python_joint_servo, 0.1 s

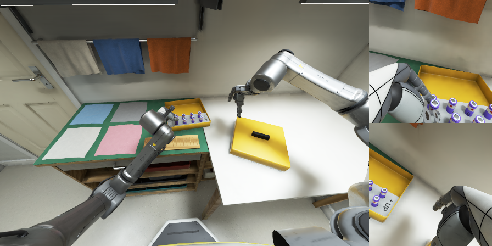R joints 53 70 -36 109 -118 79 -134, 612 -285 177, 0 0 -100, 100 0 0, 74, tips 9 -10 133, 17 112 134, 7 47 80, -11 44 71. L joints 27 11 -36 116 -3 -82 91, 646 12 91, 32 -61 -73, -89 -46 -1, 4, tips 16 -36 134, 17 -65 135, 7 -49 68, -11 -46 60. Torso joints 663. Base. Head -4 45. Camera 136 -7 563, 70 -4 -71, -6 -100 0
right.servo_j([0.923, 1.229, -0.627, 1.908, -2.059, 1.384, -2.340])
right.gripper.move(0.074)
right.move_thumb(0.009, -0.010, 0.133)
right.move_index(0.017, 0.112, 0.134)
right.move_middle(0.007, 0.047, 0.080)
right.move_ring(-0.011, 0.044, 0.071)
left.servo_j([0.478, 0.200, -0.620, 2.020, -0.045, -1.430, 1.588])
left.gripper.move(0.004)
left.move_thumb(0.016, -0.036, 0.134)
left.move_index(0.017, -0.065, 0.135)
left.move_middle(0.007, -0.049, 0.068)
left.move_ring(-0.011, -0.046, 0.060)
torso.move(0.663)
base.move(0.000, 0.000, 0.000)
head.move(-0.064, 0.790)

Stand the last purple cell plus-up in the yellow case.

right.move_middle(0.006, 0.047, 0.081)
right.move_ring(-0.011, 0.043, 0.072)
left.servo_j([0.490, 0.232, -0.647, 2.022, -0.034, -1.423, 1.628])
left.gripper.move(0.000)
left.move_thumb(0.017, -0.050, 0.130)
left.move_index(0.020, -0.051, 0.130)
